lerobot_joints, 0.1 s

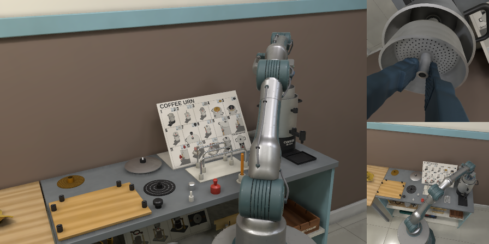R joints 41 35 51 1 70 -1, 593 -482 1117, 32 -26 -91, 64 77 1, 17. Torso joints 43. Base. Camera -759 573 1550, 87 -37 -33, -40 -91 -4
{"j1.pos": 40.9, "j2.pos": 34.8, "j3.pos": 51.1, "j4.pos": 0.8, "j5.pos": 69.7, "j6.pos": -0.8, "grip.pos": 19, "t1.pos": 42.5, "forward.pos": 0.0, "left.pos": 0.0, "turn_left.pos": 0.0}

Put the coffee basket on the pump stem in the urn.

{"j1.pos": 40.9, "j2.pos": 34.5, "j3.pos": 51.9, "j4.pos": 0.8, "j5.pos": 69.0, "j6.pos": -0.8, "grip.pos": 0, "t1.pos": 42.5, "forward.pos": 0.2, "left.pos": 0.0, "turn_left.pos": 0.0}
